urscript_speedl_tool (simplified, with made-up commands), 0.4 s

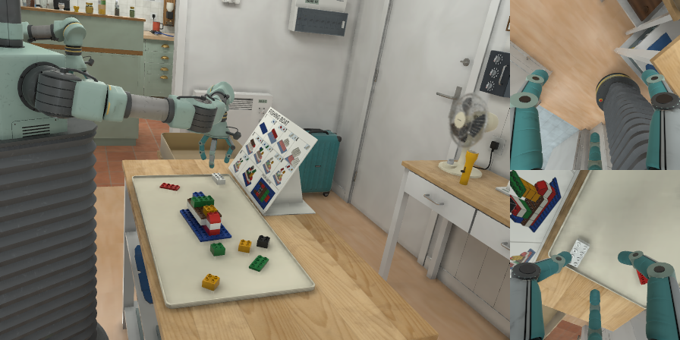R -83 547 1519, -1 100 -1, -91 -1 -42, 79, tips 0 -47 147, 41 23 147, -41 24 147. L -668 419 1757, 0 100 0, 100 0 7, 142, tips 0 82 147, 71 -41 147, -71 -41 147. Base. Camera 648, 4 35 94, 99 -12 0

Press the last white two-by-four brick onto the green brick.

right: speedl(in_tool([-0.032, -0.015, 0.087, 0.00, 0.00, 0.00]), a=5)
right: rq_move(114)
right: set_thumb([0.000, 0.000, 0.000])
right: set_index([0.000, 0.000, 0.000])
right: set_middle([0.000, 0.000, 0.000])
left: speedl(in_tool([0.000, 0.000, 0.000, 0.00, 0.00, 0.00]), a=5)
left: rq_move(0)
left: set_thumb([0.000, 0.000, 0.000])
left: set_index([0.000, 0.000, 0.000])
left: set_middle([0.000, 0.000, 0.000])
set_base([0.000, 0.000, 0.000])
